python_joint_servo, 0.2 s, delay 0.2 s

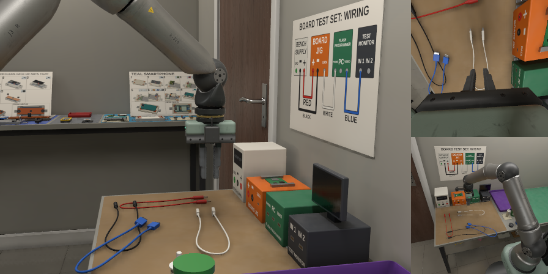R joints 67 37 1 90 -1 53 -61, 263 -522 130, -1 0 -100, -9 -100 0, 17. Torso joints 470. Camera -654 -332 365, 97 -19 -16, -19 -98 0
arm.servo_j([1.174, 0.647, 0.011, 1.573, -0.012, 0.927, -1.068])
arm.gripper.move(0.017)
torso.move(0.470)

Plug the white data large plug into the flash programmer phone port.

arm.servo_j([1.087, 0.835, 0.014, 1.376, -0.015, 0.927, -0.955])
